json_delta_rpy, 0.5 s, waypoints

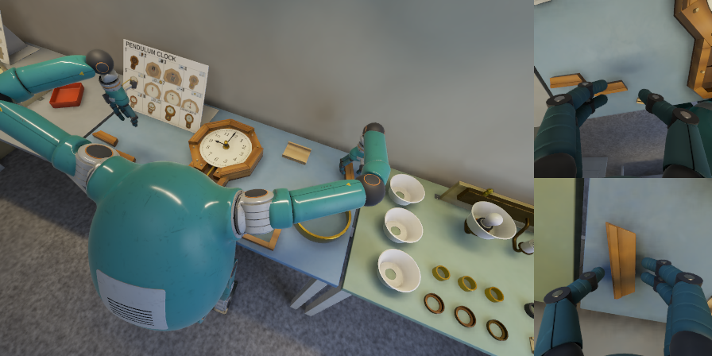R 520 -552 38, -1 0 -100, -17 98 0, 51, tips 0 -35 146, 12 34 147, -12 33 147. L 355 350 204, 1 0 -100, -38 -93 0, 43, tips 0 31 145, 12 -29 146, -12 -30 146. Base. Camera -227 -301 907, 56 9 -82, 26 -96 7

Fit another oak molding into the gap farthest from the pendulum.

{"right": {"position": {"x": -0.3, "y": -0.6, "z": -18.7}, "rotation": {"roll": -0.1, "pitch": 0.0, "yaw": 0.1}, "grip": 0.31, "thumb": {"thumb_x": 0.0, "thumb_y": 6.6, "thumb_z": 0.0}, "index": {"index_x": 0.0, "index_y": -6.5, "index_z": 0.0}, "middle": {"middle_x": 0.0, "middle_y": -6.5, "middle_z": 0.0}}, "left": {"position": {"x": 0.0, "y": 0.1, "z": 0.0}, "thumb": {"thumb_x": 0.0, "thumb_y": -0.4, "thumb_z": 0.0}, "index": {"index_x": 0.0, "index_y": -0.5, "index_z": 0.0}, "middle": {"middle_x": 0.0, "middle_y": 0.2, "middle_z": 0.3}}, "base": {"forward": -0.2, "left": -0.2, "turn_left": 0.0}}
